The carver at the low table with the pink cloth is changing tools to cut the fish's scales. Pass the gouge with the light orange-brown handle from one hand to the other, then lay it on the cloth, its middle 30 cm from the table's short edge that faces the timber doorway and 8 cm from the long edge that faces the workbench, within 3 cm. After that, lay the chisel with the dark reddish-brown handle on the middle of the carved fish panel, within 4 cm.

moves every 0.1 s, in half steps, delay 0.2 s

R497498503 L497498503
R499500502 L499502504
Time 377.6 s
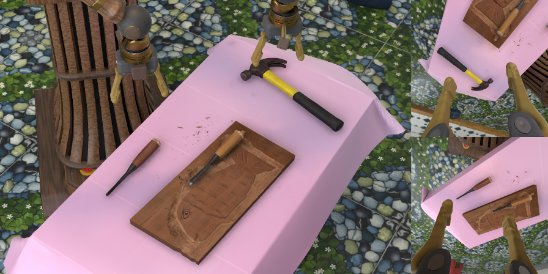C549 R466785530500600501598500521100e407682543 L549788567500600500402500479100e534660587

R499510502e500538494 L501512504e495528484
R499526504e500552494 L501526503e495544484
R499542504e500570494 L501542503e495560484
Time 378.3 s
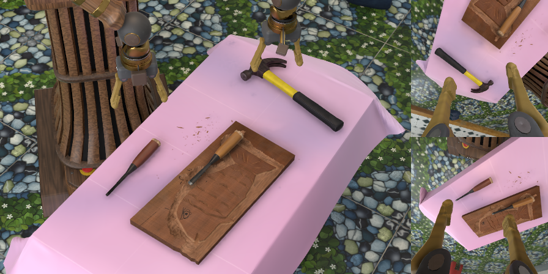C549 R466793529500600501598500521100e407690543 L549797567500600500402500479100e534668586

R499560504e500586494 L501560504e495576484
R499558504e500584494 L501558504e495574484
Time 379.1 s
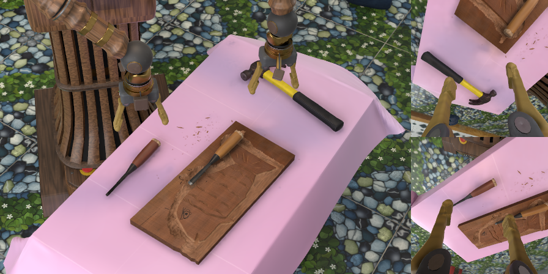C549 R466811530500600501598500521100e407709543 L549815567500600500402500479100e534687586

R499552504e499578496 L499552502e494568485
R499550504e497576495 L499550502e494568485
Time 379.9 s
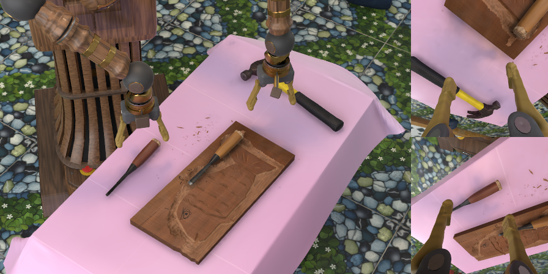C549 R466825529500600501598500521100e407722543 L549828567500600500402500479100e534700587

hold
hold
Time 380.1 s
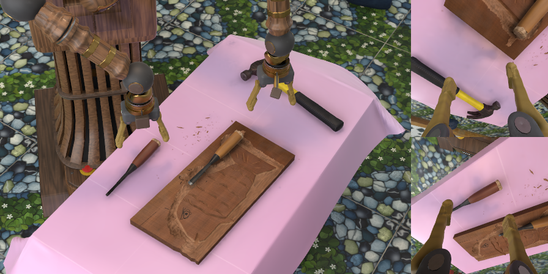C549 R466825529500600501598500521100e407722543 L549828567500600500402500479100e534700587

hold
R499498504
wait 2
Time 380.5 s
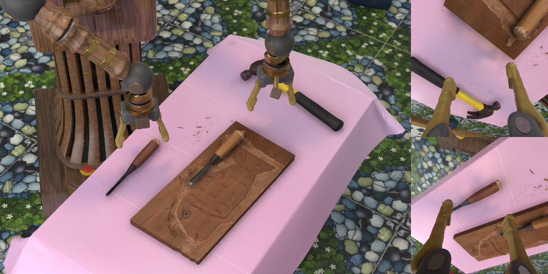C549 R466825529500600501598500521100e407722543 L549828567500600500402500479100e534700587

hold
R497496501506510502460 L496496499496508499460
R497494501514520503500 L491494495490518499500
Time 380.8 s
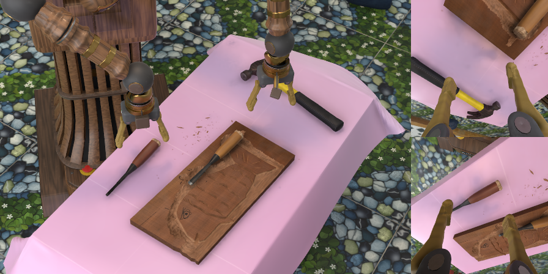C549 R466825530500600501598500521100e407722543 L549828567500600500402500479100e534700587

R496488499520530503500 L484490486486530497500
R496484499527536503500 L476488477482538498500
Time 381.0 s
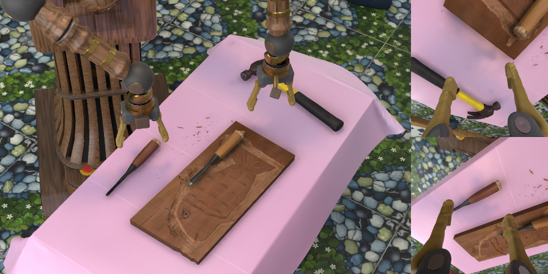C549 R466824529499600504599500515073e406723542 L548828566500600498401500484071e534700587

R497478497529540501500 L467482466480542497500
R496472494532544500500 L457478458479544499500
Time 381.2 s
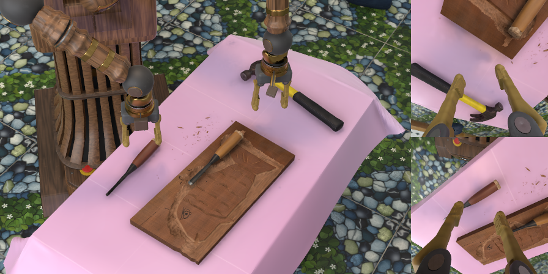C549 R466823529499599511600500506060e405725541 L546827564500600493400500494060e535699589

R495466490532544498500 L447476451478544501500
R494458485531544496500 L440474446480544502500
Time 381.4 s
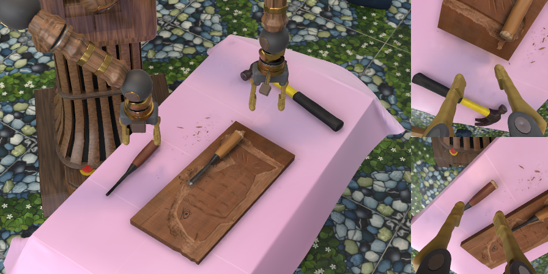C549 R466821528501598520600500494060e403727540 L543826561499599488400500506060e535698590

R495456484531544496500 L435476441480544504500
R495454484530544493500 L435478441480544504500
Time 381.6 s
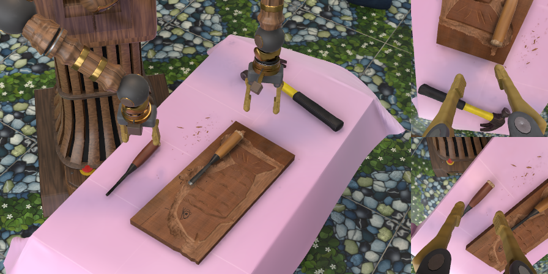C549 R465818527505596527598500482060e400728538 L538824557497598483402500517060e535697591

R496458486530542491500 L437484441479544506500
R496460486529542489500e460544480 L440490446478544508500
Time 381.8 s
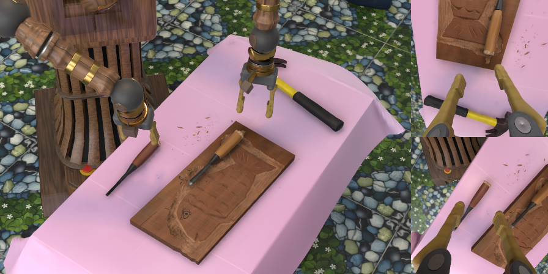C549 R465815525510593534596500471060e397729537 L533822552493597478404500529060e535696591

R497464489530544487500e457556477 L448500455480544508500
R497468489528544486500e450558479 L459510465482544511500
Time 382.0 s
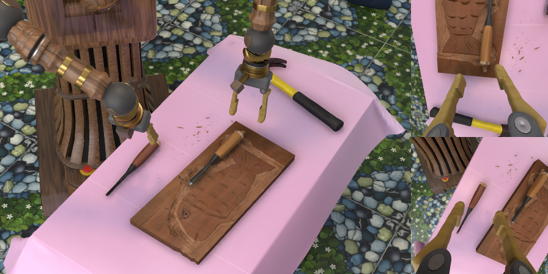C549 R465812524517590540592500461060e393730535 L528822548489596474408500540060e536697592

R499474491528544484500e447560482 L472514478484540509500
R500478494527542484500e446560484 L485516489485534508500
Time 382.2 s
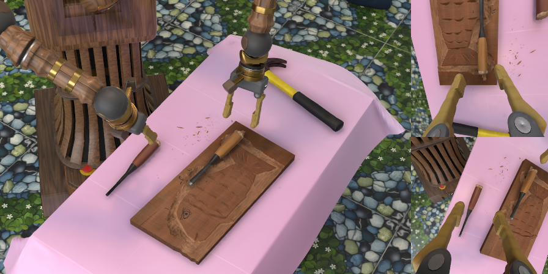C549 R465810524524587543588500452060e388733533 L526822545485595472412500548060e539700593

R501482496523540482500e451556488 L493510496490522505500
R501488498520534485500 L497506501492512504500
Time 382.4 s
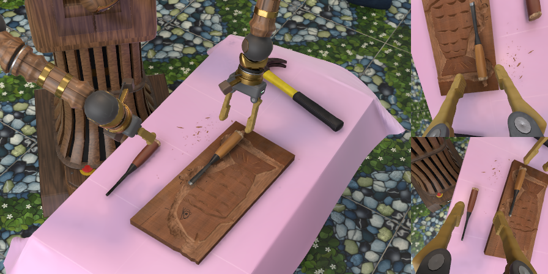C549 R465808522535582546580500440060e383736532 L524824544478593470419500558060e543703595

R501490498512524489500
R499494502508514494500
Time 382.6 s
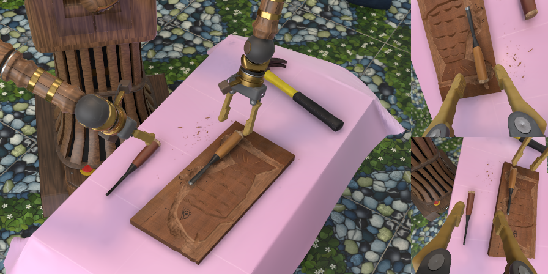C549 R465807522542578547574500433060e378739531 L524825544476592469421500561060e546706597

R499496502503506497500
L499498502500500500500
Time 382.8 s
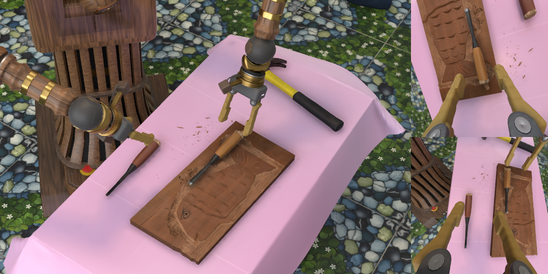C549 R465807522545576547572500431060e376740531 L524825544476592469421500561060e547706598

hold
hold
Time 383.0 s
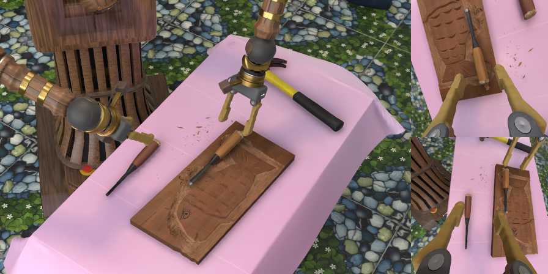C549 R465807522546576547572500430060e376740531 L524825544476592469421500561060e547706598

hold
hold
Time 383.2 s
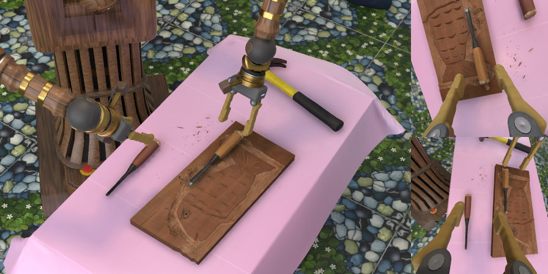C549 R465807522546576547572500430060e376740531 L524825544476592469421500561060e547706598

R498498506 L499496504
R497498508 L498496506
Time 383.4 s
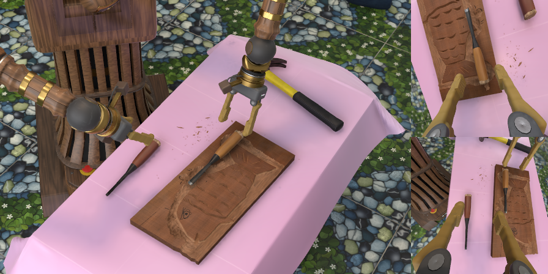C549 R465807522546576547572500430060e376740531 L524825544476592469421500561060e547706598

hold
hold
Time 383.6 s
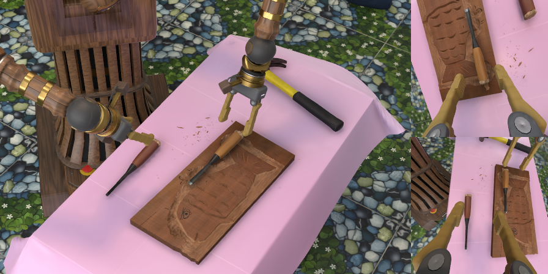C549 R465807522546576547572500430060e375740531 L524824544476592469421500561060e547706598

hold
L499508502
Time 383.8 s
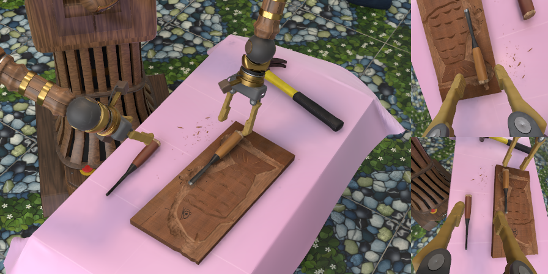C549 R465807522546576547572500430060e375740531 L524824544476592469421500561060e547706598

L499522502
L499544502
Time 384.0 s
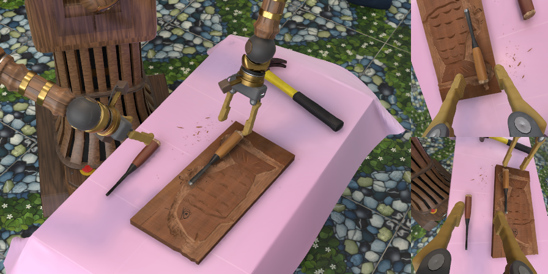C549 R465807522546576547572500430060e375740531 L524825544476592469421500561060e547706598

L497560503500502500500
L497564503
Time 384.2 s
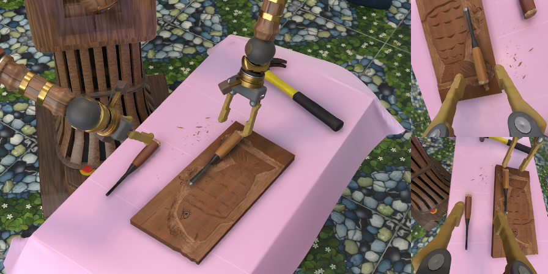C549 R465807522546576547572500430060e375740531 L524827544476592469421500561060e547708597

L499558504
L499544504
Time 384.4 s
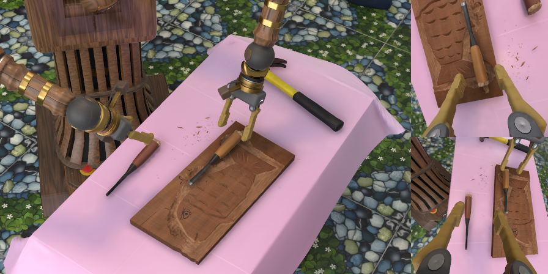C549 R465807522546576547572500430060e375740531 L523834544476592469421500562060e548713595

L499530504
L499518502
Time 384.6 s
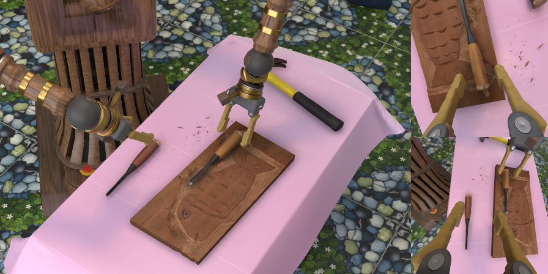C549 R465807522546576547572500430060e375740531 L523837544476592469421500562060e548716593

hold
hold
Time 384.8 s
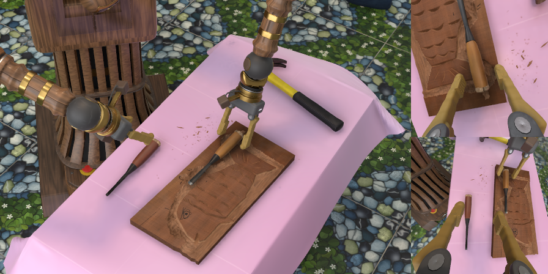C549 R465807522546576547572500430060e375740531 L523839544476592469421500562060e549718593

L499498502500500500460
L499498504500500500460
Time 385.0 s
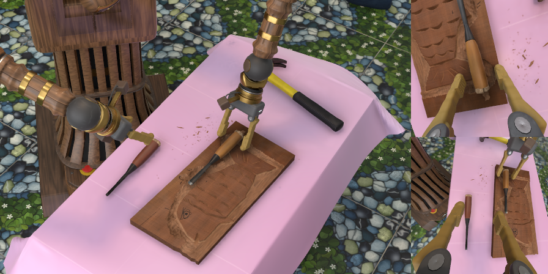C549 R465807522546576547572500430060e375740531 L523839544476592469421500562060e549719592

L499498504500500500460
L499498502500500500460
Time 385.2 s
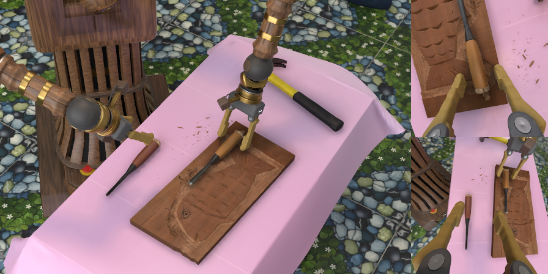C549 R465807522546576547572500430060e375740531 L523839544476592469421500562043e549719592

L499498502500500500473
hold
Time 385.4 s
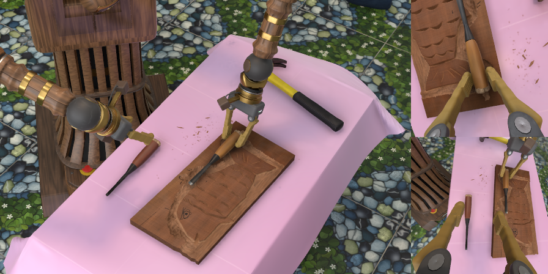C549 R465807522546576547572500430060e375740531 L523839544476592469421500562027e549719593

hold
hold
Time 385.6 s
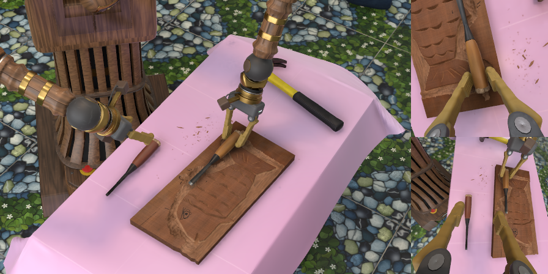C549 R465807522546576547572500430060e375740531 L523839544475592469421500562027e549719593

R511492504503506497500 L499486502
R528488505504512495500 L499470502500502500500
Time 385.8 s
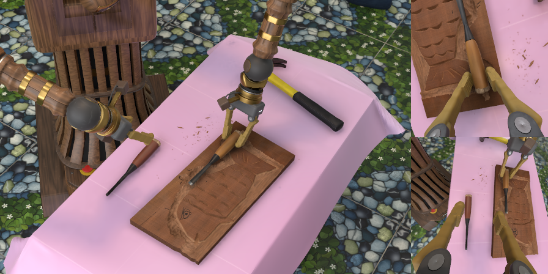C549 R465807522546576547572500430060e375740531 L523839544475592469421500562027e549719593

R559478507508518490500e536536506 L497442501500510500500
R585470509511524487500e554542508 L496414499500520500500
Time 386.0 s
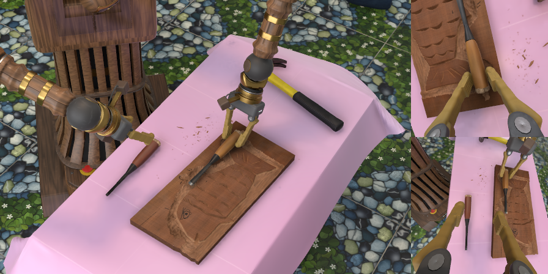C549 R468806522548574547569500428060e376740531 L523837544475592469422500562026e549718593

R610464511513526485500e571544515 L490390492500532500500
R624462514514530484500e578546520 L484376484500542500500
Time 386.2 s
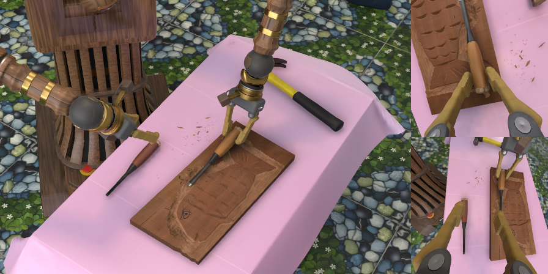C549 R474804523554571546565500424060e378742531 L523831544474592470425500566026e548714595

R621470517512530483500e577550521 L476382471500548500500
R608480519510530482500e563552521 L469400460500550500500
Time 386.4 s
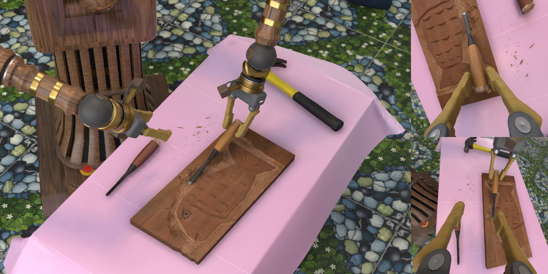C549 R482801523558568545561500420060e383744532 L522824543472592472430500571026e548708599

R581490516509526484500e544546519 L468430458500546500500
R556498515507522485500 L470458463500538500500
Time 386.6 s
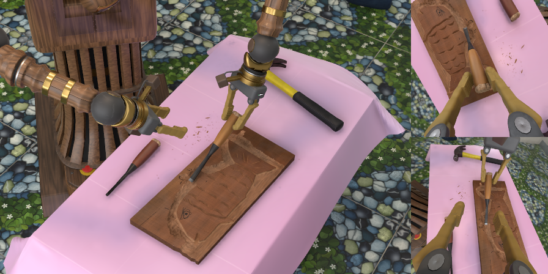C549 R493799524566563541553501415060e387747533 L520814539468592477442500582026e548704602

R532500511506516489500 L478480478499528502500
hold
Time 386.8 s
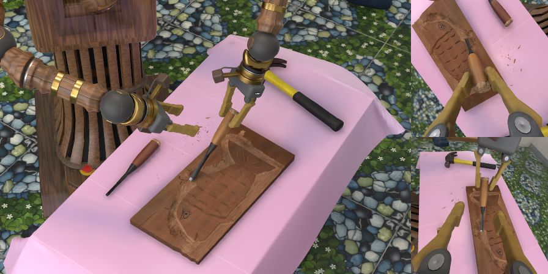C549 R497799525570560538548501412060e389749534 L518810536467592481451500587026e547704601

hold
hold
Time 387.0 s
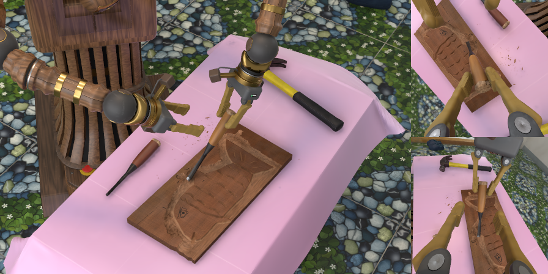C549 R498800525572558538546501411060e389750534 L517810535466592482454500589026e547705600

hold
hold
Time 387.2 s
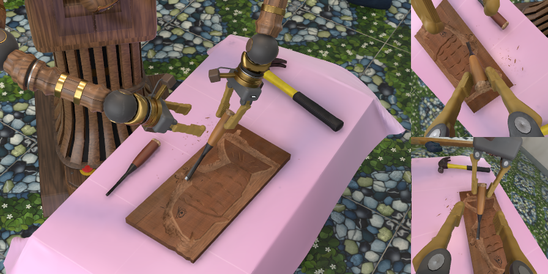C549 R498800526573558537545501411060e389750534 L517810535465592482455501589026e547705600

R509500503497494503500
R522502505496490507500
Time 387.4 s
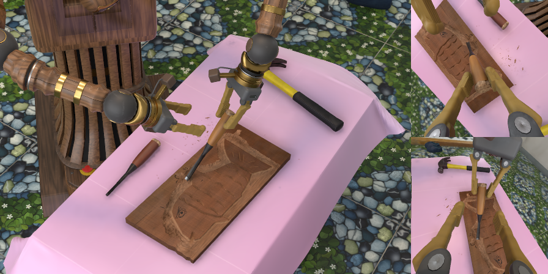C549 R498800526573558537545501411060e389750534 L517810535465592482455501589026e547705600

R537514516493486508500
R546528526493486508500
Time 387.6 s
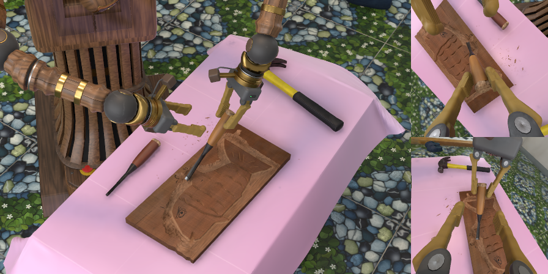C549 R500800525571559538547500412060e392750535 L517810535465592482455501589026e547705600

R548538533496488507500
R544538534
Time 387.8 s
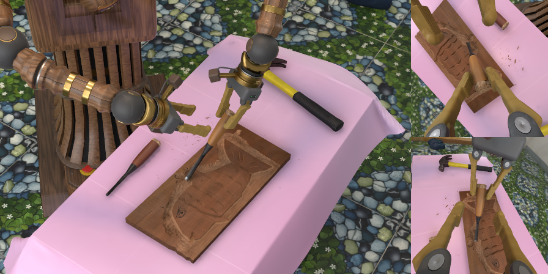C549 R504802527568562540551500414060e397751537 L517810535465592482455501589026e547705600

R531530527
R520520522
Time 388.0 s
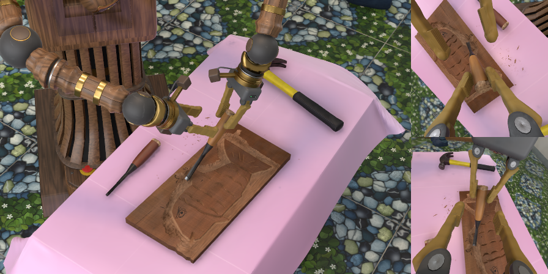C549 R508806529566563542553501415060e404753540 L517810535465592482455501589026e547705600

hold
R503504509
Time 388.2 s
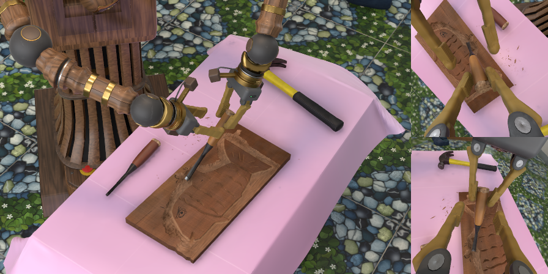C549 R510807530566563542553501416060e407755542 L517810535465592482455501589026e547705600

hold
R496498507498500499460
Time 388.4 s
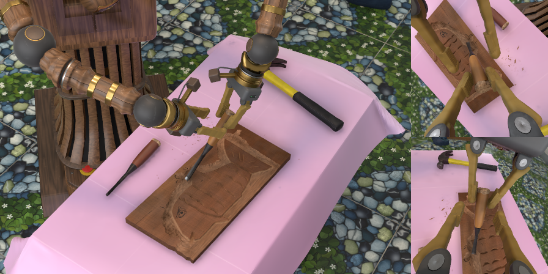C549 R510808531566563542553501415060e408755543 L517810535465592482455501589026e547705600

R496496507498500499460
R494496506498500499460
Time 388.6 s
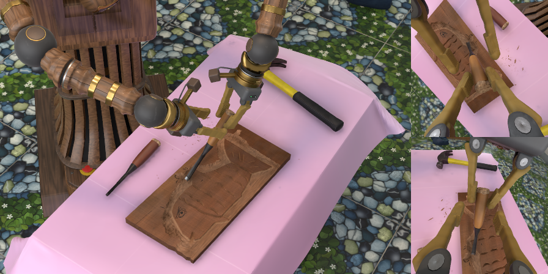C549 R511808531566563542553500415050e408755543 L517810535465592482455501589026e547705600

R494496504500500500460
hold
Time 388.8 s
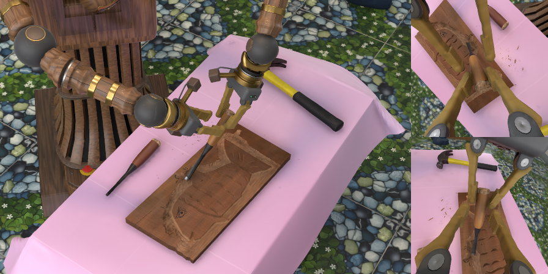C549 R511808531566563542553500415011e408755543 L517810535465592482455501589026e547705600

hold
hold
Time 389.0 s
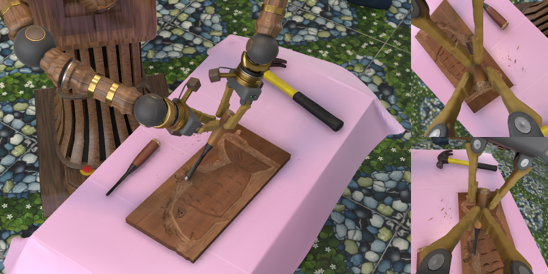C549 R510808531566563542553500415000e408755543 L517810535465592482455501589026e547705600

hold
R492488504505500491540
R487478502511500480540 L497496503
